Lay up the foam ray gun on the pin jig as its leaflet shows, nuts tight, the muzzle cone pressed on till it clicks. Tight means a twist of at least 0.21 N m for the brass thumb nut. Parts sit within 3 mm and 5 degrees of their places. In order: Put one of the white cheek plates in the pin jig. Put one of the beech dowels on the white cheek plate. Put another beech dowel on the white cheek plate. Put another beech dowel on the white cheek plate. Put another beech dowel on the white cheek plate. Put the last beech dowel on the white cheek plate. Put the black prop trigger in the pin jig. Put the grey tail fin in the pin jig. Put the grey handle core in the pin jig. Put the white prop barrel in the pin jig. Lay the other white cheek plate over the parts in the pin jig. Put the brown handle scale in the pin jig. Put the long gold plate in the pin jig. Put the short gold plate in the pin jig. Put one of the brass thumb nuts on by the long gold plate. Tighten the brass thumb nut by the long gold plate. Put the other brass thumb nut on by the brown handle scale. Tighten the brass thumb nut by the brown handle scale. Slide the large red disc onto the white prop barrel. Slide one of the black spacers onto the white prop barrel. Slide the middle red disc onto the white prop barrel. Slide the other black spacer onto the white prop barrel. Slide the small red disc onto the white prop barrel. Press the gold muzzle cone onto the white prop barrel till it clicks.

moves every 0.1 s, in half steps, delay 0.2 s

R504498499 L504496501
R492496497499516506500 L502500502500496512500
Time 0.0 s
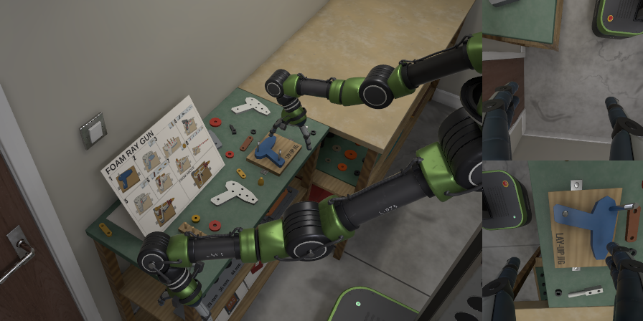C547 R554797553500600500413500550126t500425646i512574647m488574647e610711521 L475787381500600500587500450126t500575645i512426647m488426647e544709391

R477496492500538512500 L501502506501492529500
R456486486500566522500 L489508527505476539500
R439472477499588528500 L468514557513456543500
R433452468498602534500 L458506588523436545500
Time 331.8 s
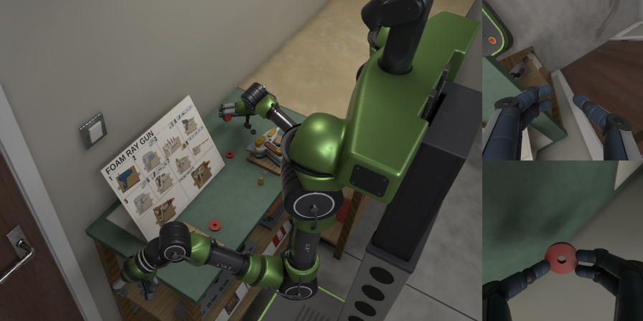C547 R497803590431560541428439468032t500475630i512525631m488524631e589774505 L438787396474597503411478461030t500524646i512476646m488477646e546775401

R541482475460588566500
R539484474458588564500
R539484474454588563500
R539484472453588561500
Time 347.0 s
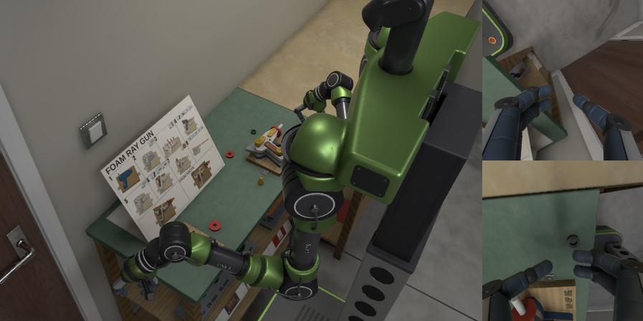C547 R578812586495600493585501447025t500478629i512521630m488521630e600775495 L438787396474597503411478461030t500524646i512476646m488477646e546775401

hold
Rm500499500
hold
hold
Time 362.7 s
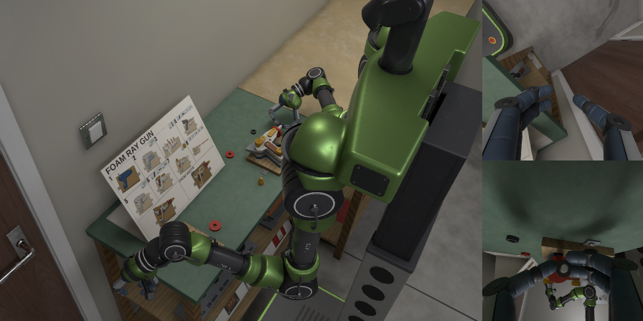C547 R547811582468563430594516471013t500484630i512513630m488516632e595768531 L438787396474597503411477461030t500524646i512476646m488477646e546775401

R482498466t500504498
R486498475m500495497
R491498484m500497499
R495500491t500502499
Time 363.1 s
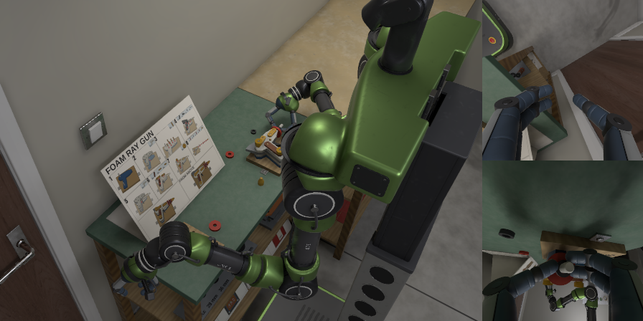C547 R544811576468564430595516471010t500486629i512512630m488515631e594770526 L438787396474597503411477461030t500524646i512476646m488477646e546775401

Rt500500501i500501500m500498499
Rm500497499
Rt500501500
Rt500502499m500495498
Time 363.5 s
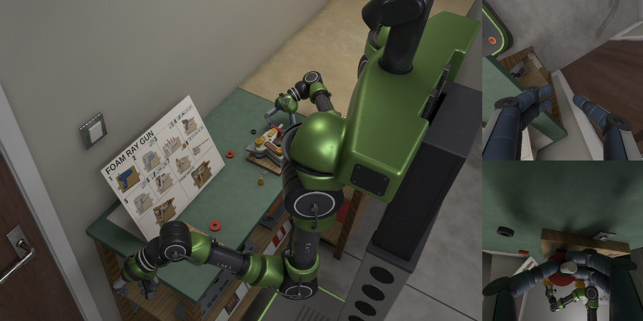C547 R544811576468563430594516471012t500486629i512513630m488517632e594770526 L439787396474597503411477461030t500524646i512476646m488477646e546775401

Rm500496499
Rt500501500m500499500
Rt500499500i500501500m500501500
Rt500497500i500502500m500502500
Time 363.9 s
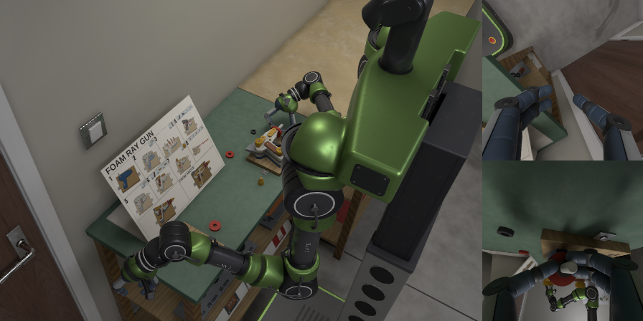C547 R544811576468563430594516471012t500486629i512513630m488517632e594770526 L439787396474597503411477461030t500524646i512476646m488477646e546775401

Rt500496500i500504500m500503500
Rt500494501i500505500m500504500
Rt500491501i500506500m500506499
Rt500491502
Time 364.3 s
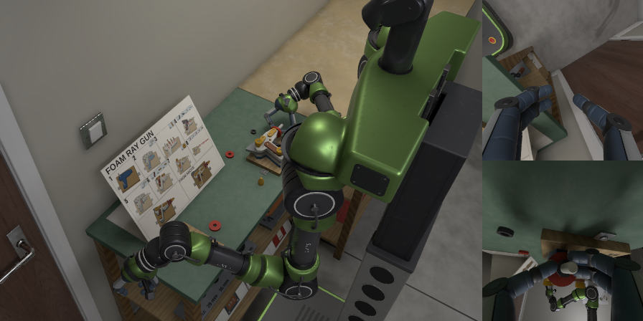C547 R544811576468563430594516471017t500484628i512517630m488520631e594770526 L439787396474597503411477461030t500524646i512476646m488477646e546775401

Rt500491502m500504499
hold
R499498496t500494502m500501500
R504498503t500495502i500501500m500497500
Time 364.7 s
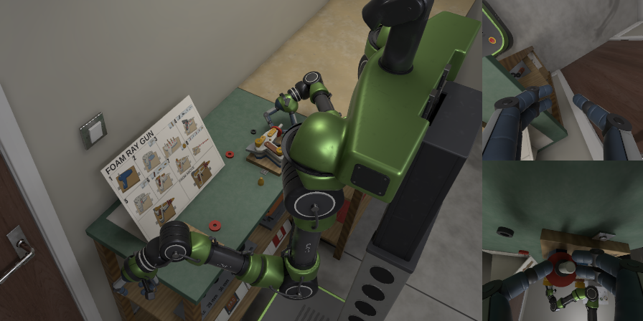C547 R544811576468563430594516471028t500477628i512521630m488525630e594770526 L439787396474597503411477461030t500524646i512476646m488477646e546775401

R510498512
R518498523t500497502
R524498535t500502500
R528498539t500504499
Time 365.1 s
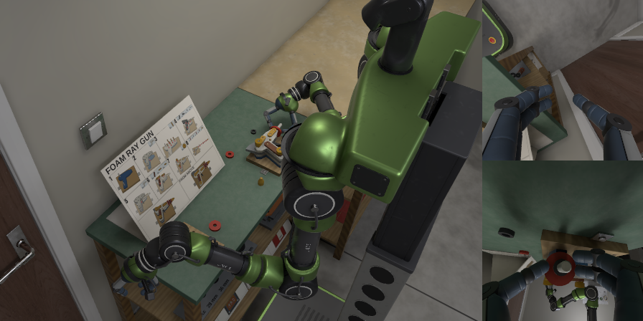C547 R545811578468563430594516471032t500473630i512521630m488522630e594769528 L438787396474597503411478461030t500524646i512476646m488477646e546775401

R526498537t500504499
R518500525
hold
R504498503t500501500
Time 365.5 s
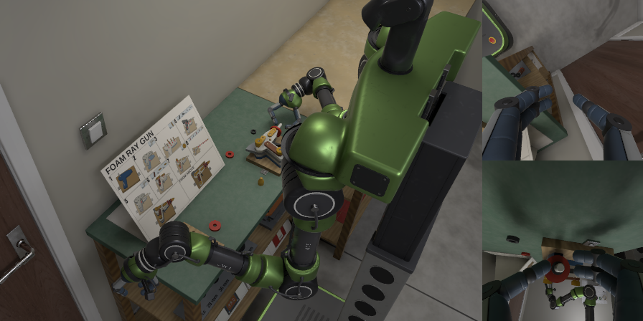C547 R549811584468563430594516471028t500476630i512522630m488522630e595767534 L438787396474597503411477461030t500524646i512476646m488477646e546775401

hold
hold
R501478492512498500500t500491500i500509500m500509500
R499460482526498501500
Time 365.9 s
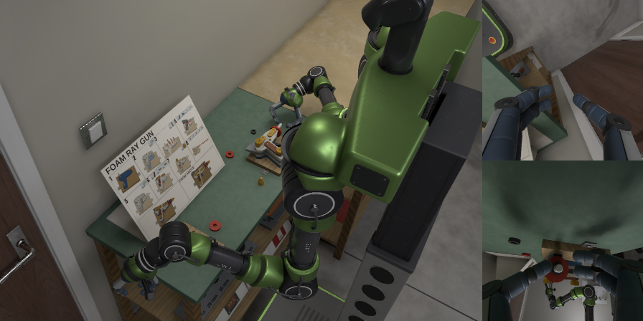C547 R549811585468563430594516471027t500477629i512522630m488522630e595767534 L438787396474597503411477461030t500524646i512476646m488477646e546775401

R497446457544494502500
R494442428557490502500m500503500
R485442400562482503500
R474442380562476503500
